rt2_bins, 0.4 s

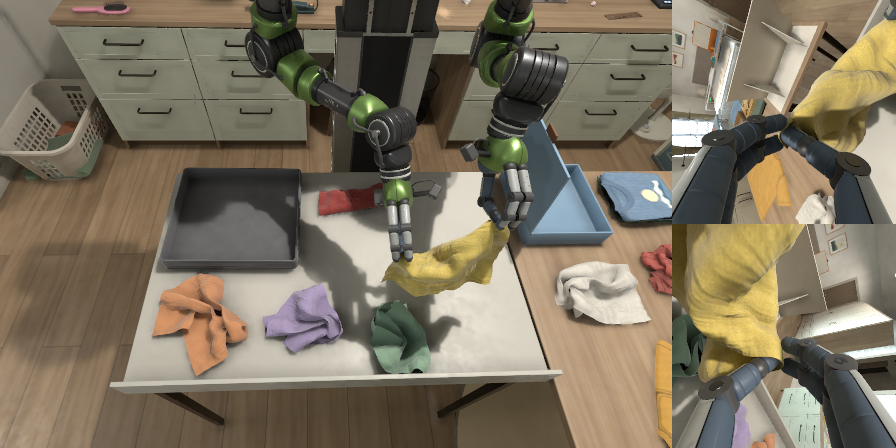R 483 -20 245, 96 0 -27, 26 -25 93, 0, tips 0 -11 147, 12 6 149, -12 3 147. L 476 139 336, 85 0 -52, -50 -29 -82, 0, tips 0 6 143, 12 -6 144, -12 -6 145. Base. Camera 828 -177 868, -55 5 -83, 4 100 3

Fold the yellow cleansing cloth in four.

0 114 113 154 115 158 132 254 128 128 128 128 128 128 128 128 128 117 136 118 138 130 121 255 128 128 128 128 128 128 128 128 128 128 128 128
